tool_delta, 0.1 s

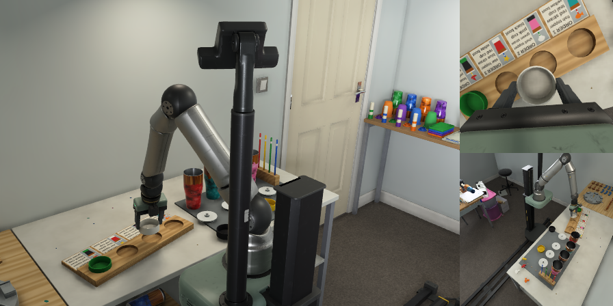R -276 870 1437, -13 96 24, 89 0 46, 75. Base. Camera 986, 1 38 93, 100 -2 0

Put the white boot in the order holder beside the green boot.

R492449506501500495494
